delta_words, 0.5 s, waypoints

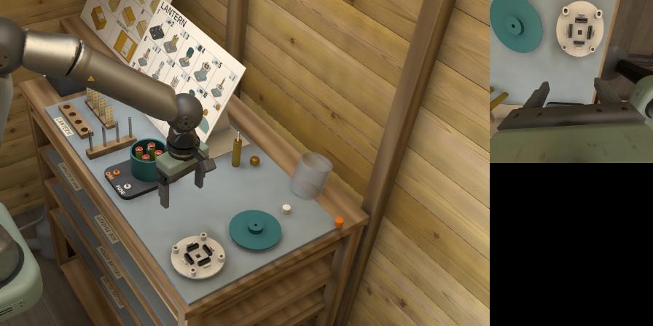R -62 961 978, 0 100 1, -71 0 -70, 89. Camera 1100, 5 66 75, 100 -8 0

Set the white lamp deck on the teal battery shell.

R right 43 down 59 near 84 tipnear 1 cw 9
